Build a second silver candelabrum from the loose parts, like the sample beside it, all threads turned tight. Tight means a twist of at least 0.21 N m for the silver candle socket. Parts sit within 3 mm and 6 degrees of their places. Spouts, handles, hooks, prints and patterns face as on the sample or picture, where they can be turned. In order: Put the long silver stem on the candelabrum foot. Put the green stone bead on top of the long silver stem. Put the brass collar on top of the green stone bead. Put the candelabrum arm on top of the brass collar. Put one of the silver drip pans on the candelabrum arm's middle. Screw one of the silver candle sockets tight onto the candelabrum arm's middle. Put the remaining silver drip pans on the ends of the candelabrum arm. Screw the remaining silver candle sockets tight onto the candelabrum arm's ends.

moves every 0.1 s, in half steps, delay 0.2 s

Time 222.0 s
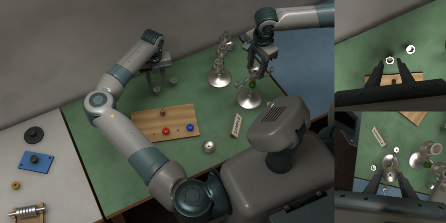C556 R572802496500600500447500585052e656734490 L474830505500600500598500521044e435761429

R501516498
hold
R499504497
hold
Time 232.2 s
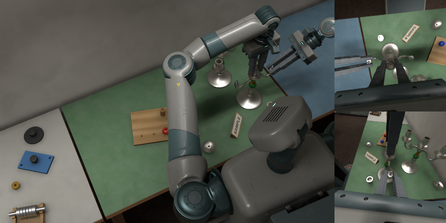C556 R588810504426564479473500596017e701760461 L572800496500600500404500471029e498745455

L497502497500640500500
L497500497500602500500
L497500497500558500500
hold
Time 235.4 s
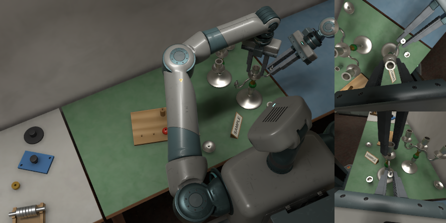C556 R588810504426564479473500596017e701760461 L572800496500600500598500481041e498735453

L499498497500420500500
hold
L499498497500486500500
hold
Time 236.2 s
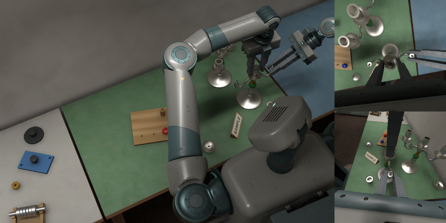C556 R588810504426564479473500596017e701760461 L572800496500600500593500537040e498733452

hold
L497498495500524500500
L497498495500566500500e501512503
L497498495500606500500
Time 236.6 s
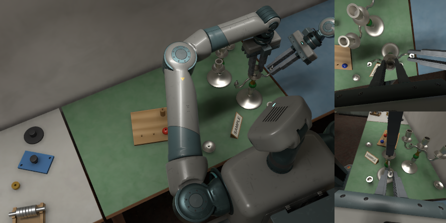C556 R588810504426564479473500596017e701760461 L572800496500600500594500534029e498733452

L497498495500630500500e503520505
L497498495500638500500
L497498497500642500500
L497498497500644500500e503524505
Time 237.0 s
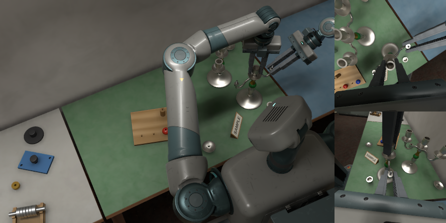C556 R588810504426564479473500596017e701760461 L572800496500600500596500473029e498735453

L497498497500644500500
L497498497500644500500
L497498497500644500500e504522506
L497498497500644500500
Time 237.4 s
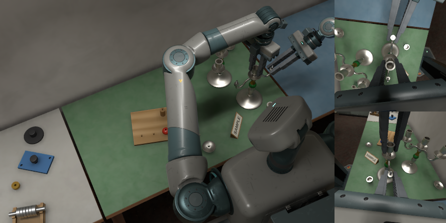C556 R588810504426564479473500596017e701761461 L572800496500600500548500412029e498739454

L497498497500644500500e503514503
L497498497500644500500
L497498497500642500500
L497498497500642500500e507518504
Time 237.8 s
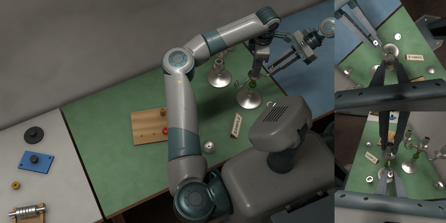C556 R588810504426564479473500596017e701760461 L572800496500600500471500404029e497741454

L497498497500642500500
L497498497500644500500e504510501
L497498497500644500500
L497498497500642500500
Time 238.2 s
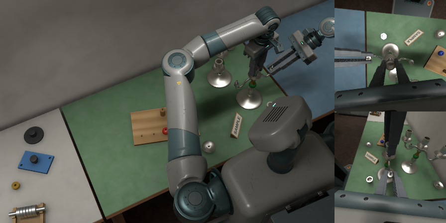C556 R588810504426564479473500596017e701760461 L572800496500600500412500453029e497744455

L497498497500642500500
L497498497500618500500
L497498497500578500500e509504503
hold
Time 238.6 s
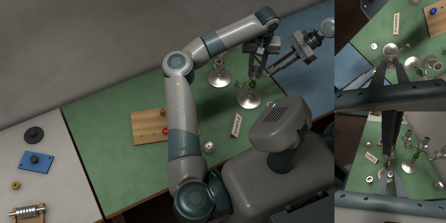C556 R588810504426564479473500596017e701761461 L572800496500600500404500528029e497746455

hold
hold
hold
L499498497500500500512
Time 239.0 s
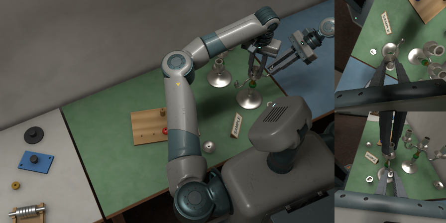C556 R588810504426564479473500596017e701760461 L572800496500600500410500543029e497745455

hold
hold
L499498497
L499498497500492500500
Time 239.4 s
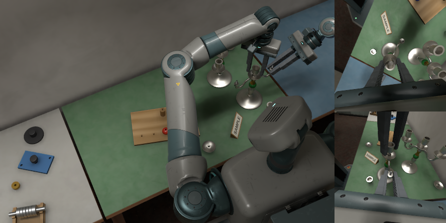C556 R588810504426564479473500596017e701760461 L571800496500600500410500543041e497745455

L499498497500454500500
L499498496500410500500
L499498496500374500500e506490500
L499498496500358500500
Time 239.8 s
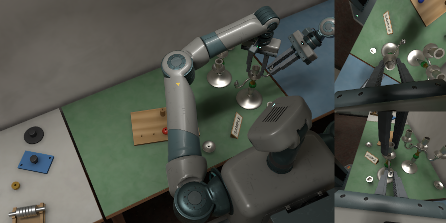C556 R588810504426564479473500596017e701760461 L571800496500600500403500524041e497745455

L499498497500352500500
L499498497500350500500e503486497
L499498497500350500500
L499498497500350500500
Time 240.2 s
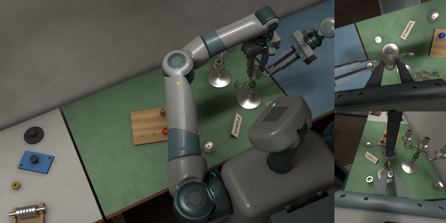C556 R588810504426564479473500596017e701760461 L572800496500600500415500448041e497744455

L499498497500350500500
L499496497500350500500e505484497
L499498497500350500500
L499498497500350500500
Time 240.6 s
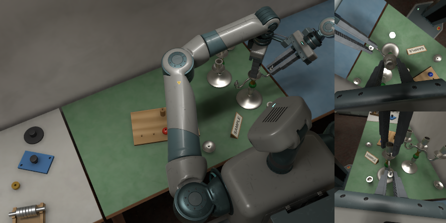C556 R588810504426564479473500596017e701761461 L572800496500600500481500402041e497741454

L499498496500350500500
L499498497500350500500e508480496
L499498497500350500500
L499498497500350500500
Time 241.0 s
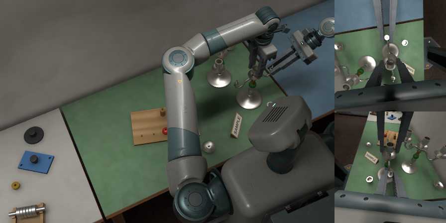C556 R588810504426564479473500596017e701760461 L572800496500600500560500420041e497739454

L499498496500348500500
L499498496500348500500e508482496
L497496497500350500500
L497496497501358498500e508476496
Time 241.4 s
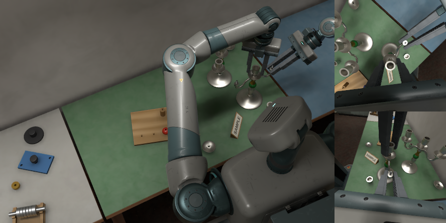C556 R588810504426564479473500596017e701760461 L572800496500600500600500491041e498735453

L499498497501396498500
hold
L499498496500476500500
hold
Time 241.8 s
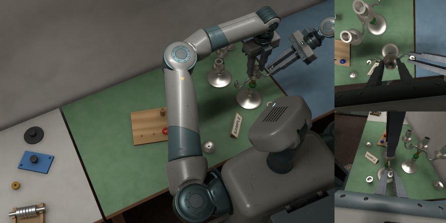C556 R588810504426564479473500596017e701760461 L571800496500600500585500552041e498732452

hold
L499498497500500500460
hold
hold
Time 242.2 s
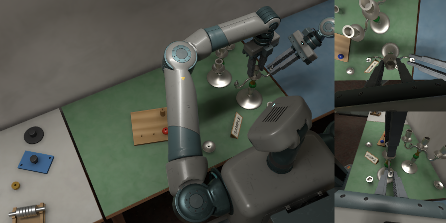C556 R588810504426564479473500596017e701760461 L572800496500600500584500555030e498731452

hold
L499498497500508500500
L499498497500544500500
L499498497501586498500
L499498497501620498500e500522506
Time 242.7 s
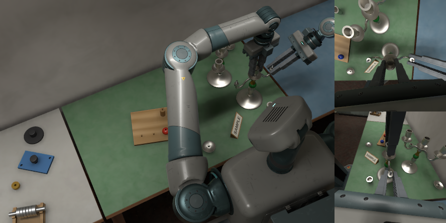C556 R588810504426564479473500596017e701760461 L572800496500600500587501550029e498732452

L497498497500634500500
L497498497500640500500
L497498497500642500500
L497498497500642500500e503522505
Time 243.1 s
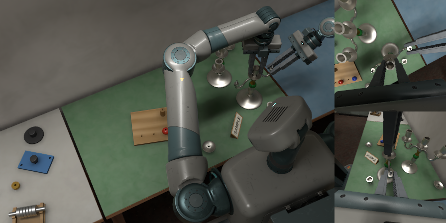C556 R588810504426564479473500596017e701760461 L572800496500600500599500483029e498735453

L499498497500642500500
L499498497500642500500
L499498497500642500500e503518503
L497498497500644500500
